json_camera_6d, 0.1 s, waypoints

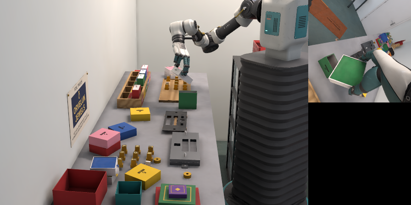R 128 -158 2045, -23 95 21, 39 29 -87, 81, tips 15 -1 125, 24 94 126, 7 95 125, -10 42 56, -22 41 51. Base. Camera 738, 0 -94 -34
{"arm": {"position": [0.128, -0.158, 2.045], "rotation": [0.891, 0.122, 0.438, 0.390, 0.291, -0.874], "gripper": 0.081, "thumb": [0.015, -0.001, 0.125], "index": [0.024, 0.094, 0.126], "middle": [0.007, 0.095, 0.125], "ring": [-0.010, 0.042, 0.056], "little": [-0.022, 0.041, 0.051]}, "base": [0.000, 0.000, 0.000]}

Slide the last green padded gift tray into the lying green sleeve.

{"arm": {"position": [0.140, -0.159, 2.042], "rotation": [0.726, 0.148, 0.671, 0.630, 0.245, -0.737], "gripper": 0.066, "thumb": [0.015, 0.009, 0.127], "index": [0.023, 0.088, 0.126], "middle": [0.007, 0.088, 0.125], "ring": [-0.011, 0.042, 0.056], "little": [-0.022, 0.041, 0.051]}, "base": [0.000, 0.000, 0.000]}
